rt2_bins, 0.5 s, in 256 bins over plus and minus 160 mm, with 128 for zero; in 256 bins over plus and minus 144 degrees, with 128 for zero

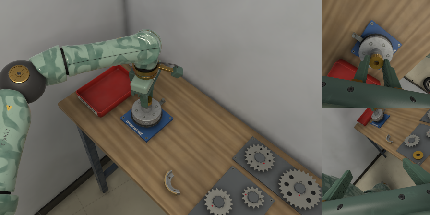R 392 -57 1081, 16 77 -62, 87 -41 -29, 110. L 602 412 934, 0 -2 -100, -85 -52 1, 28. Camera 279 -40 1673, 37 44 -82, 79 -61 3

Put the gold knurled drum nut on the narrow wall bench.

0 128 128 128 128 128 128 0 139 97 123 128 128 95 255
